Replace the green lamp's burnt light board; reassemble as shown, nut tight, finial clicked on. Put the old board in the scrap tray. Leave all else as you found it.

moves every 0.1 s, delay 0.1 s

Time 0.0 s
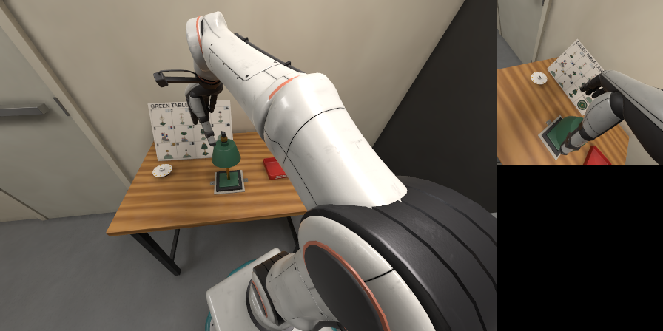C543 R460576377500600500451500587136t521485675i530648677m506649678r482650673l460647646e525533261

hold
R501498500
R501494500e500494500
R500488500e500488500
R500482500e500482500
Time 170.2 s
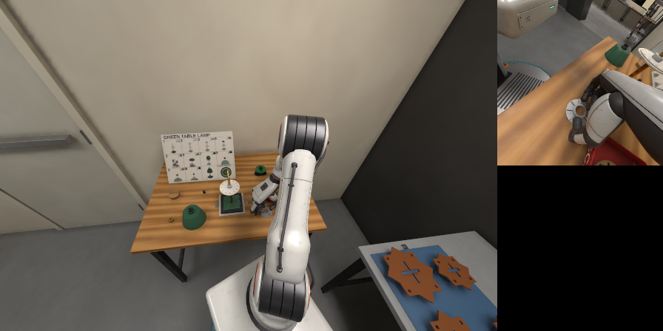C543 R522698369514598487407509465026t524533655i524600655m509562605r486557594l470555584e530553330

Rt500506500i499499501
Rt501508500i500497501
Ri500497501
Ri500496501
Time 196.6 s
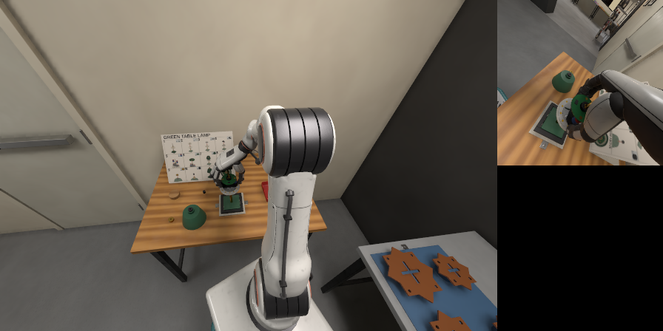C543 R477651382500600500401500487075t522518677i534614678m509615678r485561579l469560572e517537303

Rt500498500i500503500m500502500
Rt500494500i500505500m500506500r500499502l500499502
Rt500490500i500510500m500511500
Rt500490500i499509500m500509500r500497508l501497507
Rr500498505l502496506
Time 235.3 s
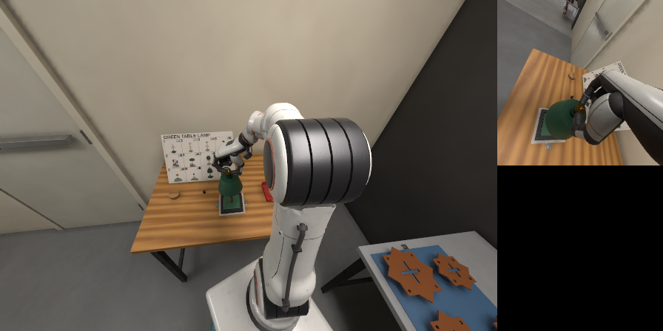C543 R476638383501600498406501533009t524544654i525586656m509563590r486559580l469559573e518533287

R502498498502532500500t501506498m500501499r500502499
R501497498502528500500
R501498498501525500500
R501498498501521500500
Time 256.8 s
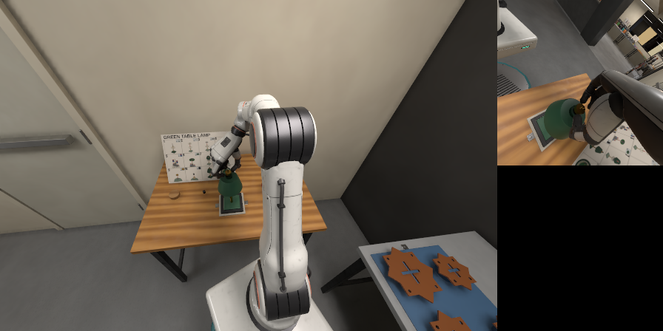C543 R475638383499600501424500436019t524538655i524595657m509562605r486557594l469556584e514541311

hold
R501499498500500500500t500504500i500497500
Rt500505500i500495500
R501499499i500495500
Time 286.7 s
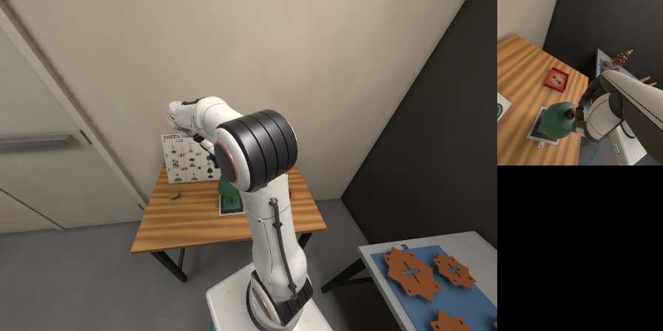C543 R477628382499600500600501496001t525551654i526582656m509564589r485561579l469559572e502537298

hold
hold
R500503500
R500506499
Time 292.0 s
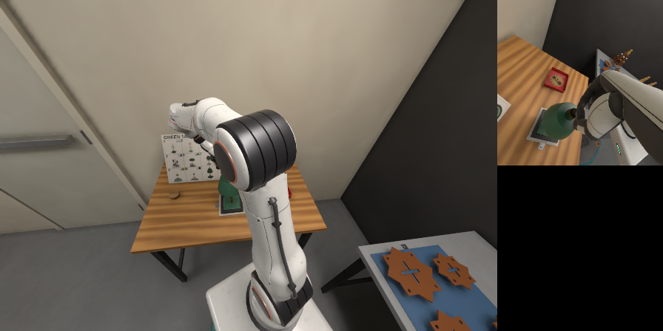C543 R477629382500600501600500495000t524557652i527572654m509562597r486559586l469557578e502537299

Rt504520491m500500496r500501496l501501497
Rm500501496r500501497l500501497
R501508499r500501497
R501502499r500502498
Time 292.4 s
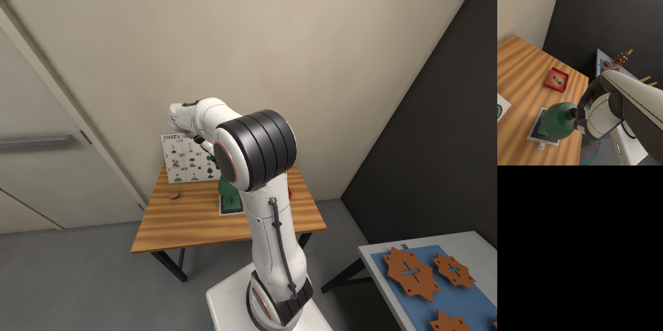C543 R477629382500600501600500495000t524557652i527572654m510563591r486560581l469559574e502537299

R501495499t504519491i504483491
R501495499t503512494i502491494m499500503r500499502l501499502
R501496499t501497499i499506499m499499510r500498505l501497508
Rt501487503i498517502m500499508r500495510l501498506
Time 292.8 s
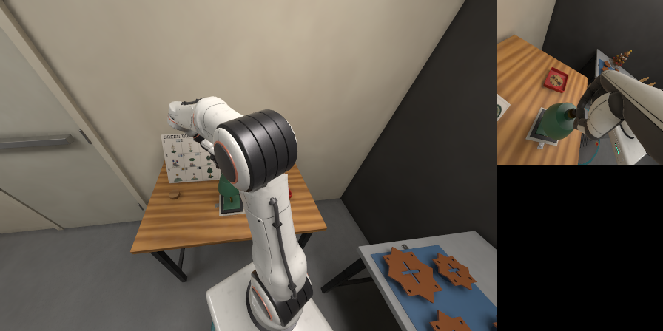C543 R477628382500600500600500495000t524557654i527572655m509563590r486561580l469559573e502537298

Rt500486503i497517502m500499511r500498511l501498509
Rt500489502m500500508
Rt500496499m500499505l501499504
Rm500500502r500500502l500500502
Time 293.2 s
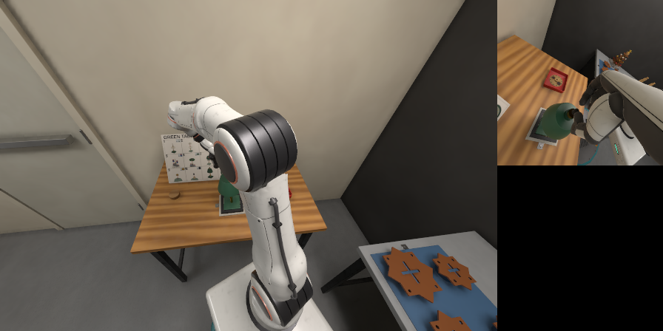C543 R477628382500600500600500495009t524545656i525589657m509562603r486557592l470556583e502537298

hold
hold
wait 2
R501505499
R501511499
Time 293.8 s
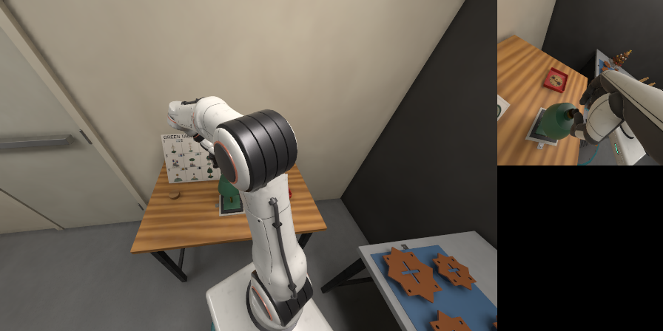C543 R477628382500600500600500495011t524543654i525590657m509561605r486557594l469556585e502537298

R501514500
R501513500
R501507499
hold
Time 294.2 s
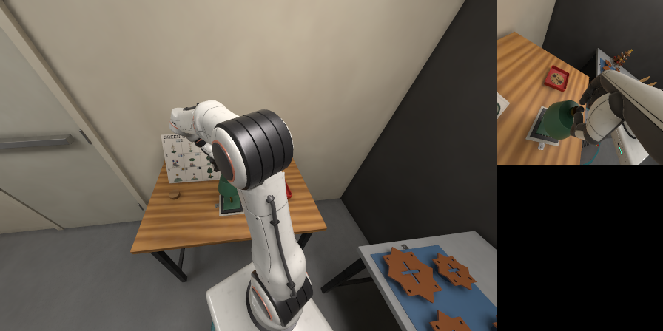C543 R477634382500600499600500495011t524543654i525590657m509561605r486557594l469556585e501538300

hold
Rt500503500i500497500
Rt500505500i501495500
Rt500505500i501495500
Rt500499500i501495500
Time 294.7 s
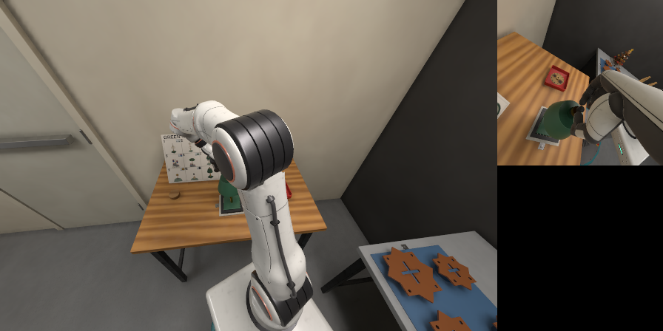C543 R477634382500600500600500495008t524546654i525588657m509561605r486557594l469556585e501538299

Ri500495500
Ri500495500
Ri500495500
Ri501495500
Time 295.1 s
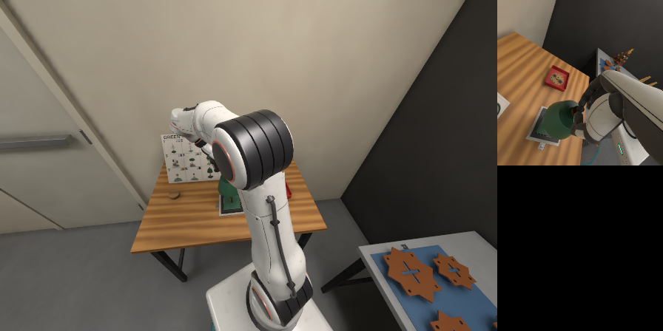C543 R477634382500600500600500495006t524545654i526582657m509561605r486557594l469556585e501538299

Rt500502500i500499499
Rt500504499i500498498m500500498r500500498l501500498
Ri500498498m500500495r500500496l501500496
Rt501504499i501496498r500500496
Rm500500495r500500496l501501496
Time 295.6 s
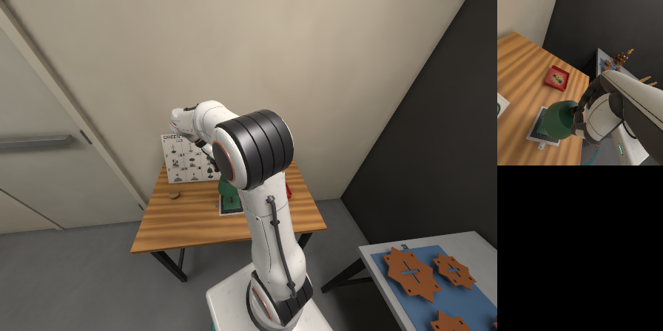C543 R477634382500600500600500495003t524546654i526580657m509562603r486557592l470556583e501538299

Rt500503499m500500496r500500496l501501496
Rm500500496r500500496
Ri500497499m500501496r500501497l500501497
R501496500
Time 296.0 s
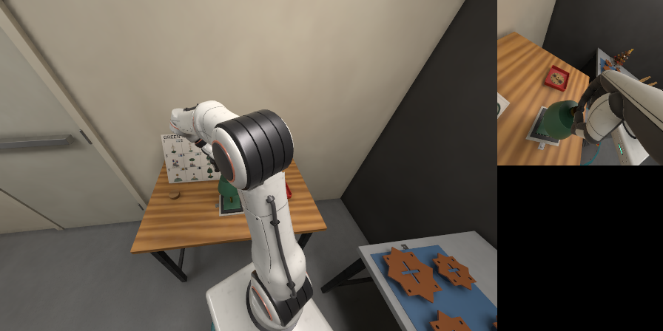C543 R477634382500600500600500495003t524547654i526580657m509562597r486557587l470557578e501538299

R501494500r499502498
hold
Rt501504499i501496498r499502498
hold
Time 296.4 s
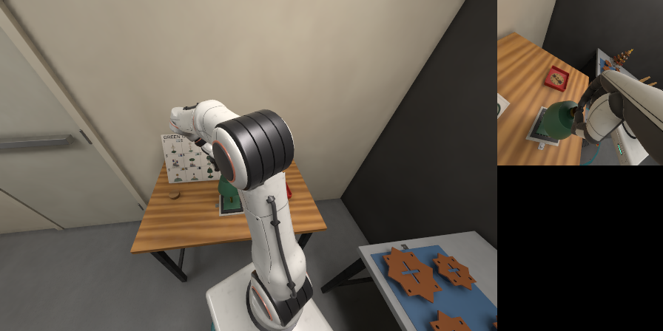C543 R477633382500600500600500495003t524547655i526580657m509563594r486559584l470558576e501538299

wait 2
Rt500502499i500498499
R501498499t500500499i499500500
Rt500499500i500501500
Rt500498500i500502500
Rt500498500i500502500
Rt500497500i500503500
Rt500493500i499510499m500500503r500499503l500499502
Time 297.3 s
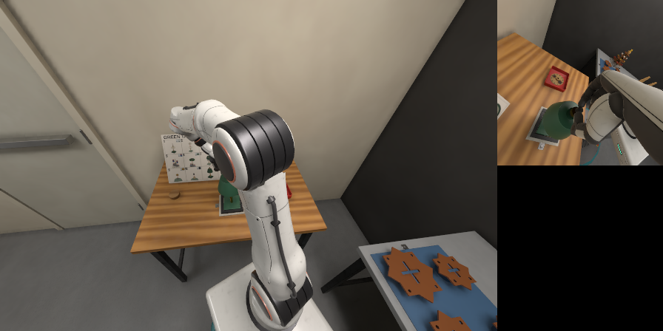C543 R477632382500600500600500495006t524545655i526582658m509563594r486559584l470558576e501538299

Rt500495500m500498505r500497505
Rt500499500m499500508r500497505l500499502
Rm499500507r500498505l500500502
Rm500501505r500500503l501500502
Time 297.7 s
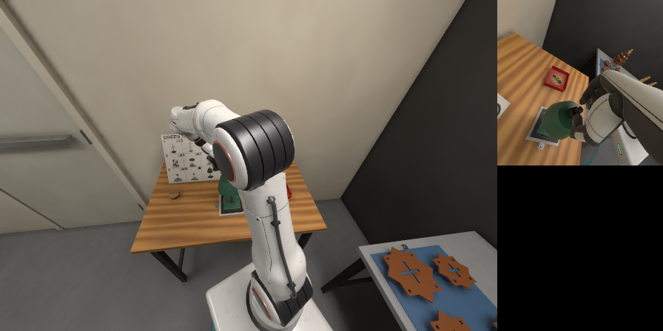C543 R477632382500600500600500495016t524539655i525592657m509561599r486557588l469557578e501538299

Rm500500503r500500503l501500502
R500495500r500501502l501500502
R500488500r500501502l500500502
R501482499r500501502l500500502
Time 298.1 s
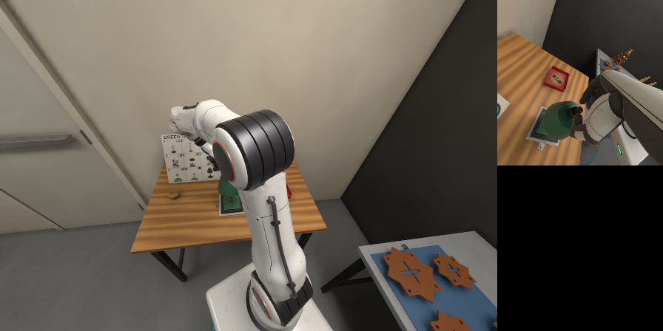C543 R477632382500600500600500495015t524541655i525592657m509562605r486556592l470556581e501538299

R501480499l500500502
R501480499
R501480499l501499502
R497478497500498500500t500494500i499505500
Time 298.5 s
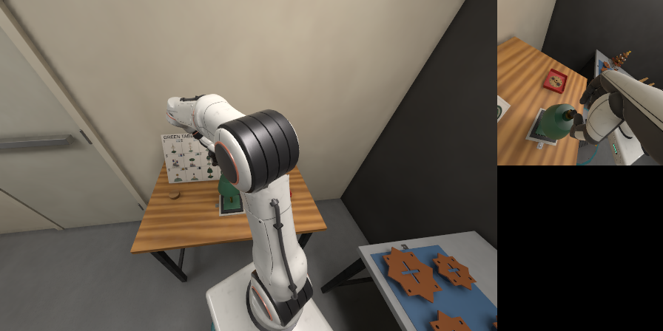C543 R477624382500600500600500495015t524541655i525592657m509562605r486557594l469556583e502537297

R490475492500495500500t499489503i498511503
R481476483500494500500t495485512i497515513
R471480474500493500500t497486518i498516520
R465485469500492500500t501490517i499510516
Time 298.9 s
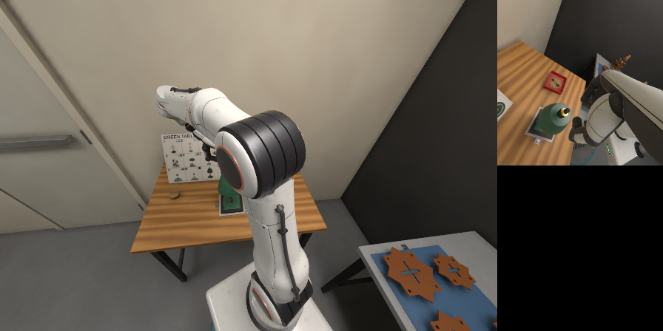C543 R473614378500600500600500501030t523531659i523603662m509562605r486557594l470555585e503536294

R462491467500493500500t502496510
R462494467499494500500t501499503
R463497468499495500500
R469498472499496501500t499498500
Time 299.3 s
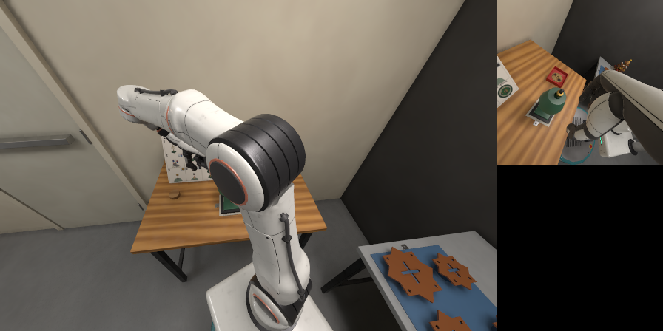C543 R457609365501600501599499511045t523522676i522613678m509562605r486557594l470555585e502535289

R477499478499498501500
R486500487499499501500
R495501495
R500500499
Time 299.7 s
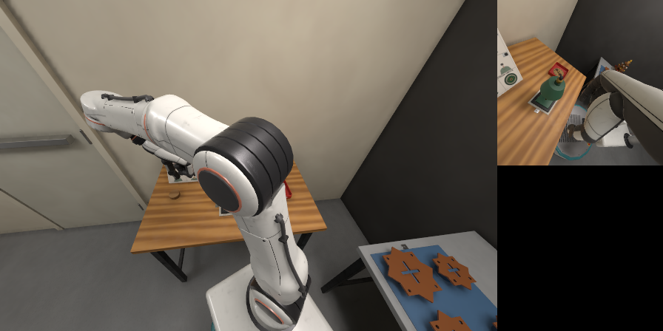C543 R446608355501600501599499515046t521520676i522613678m509562605r486557594l470555585e499536288

hold
hold
hold
hold
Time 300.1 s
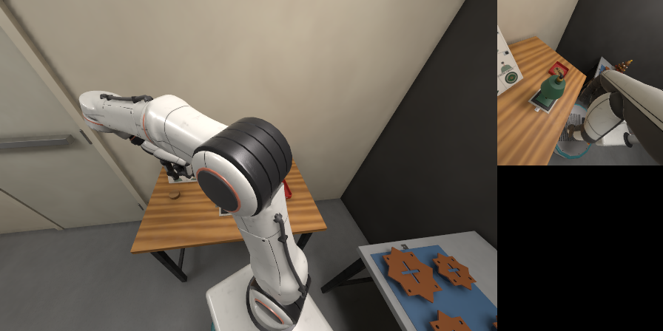C543 R445608355500600500599500516046t521520676i522613678m509562605r486557594l470555585e498536288

hold
hold
hold
hold
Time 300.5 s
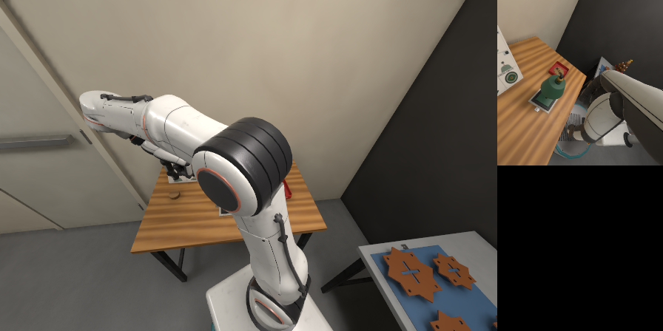C543 R445608355500600500599500516046t521520676i522613678m509562605r486557594l470555585e498536288

hold
hold
hold
hold
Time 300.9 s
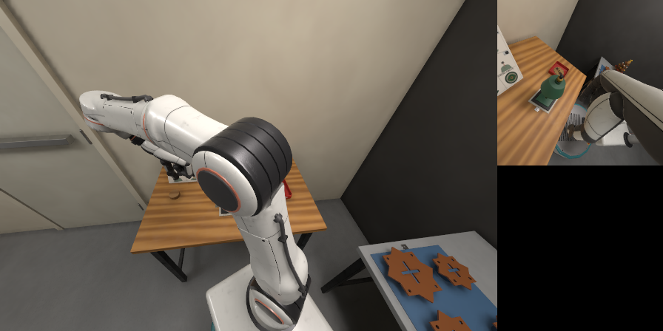C543 R445608355500600500599500516046t521520676i522613678m509562605r486557594l470555585e498536288

done
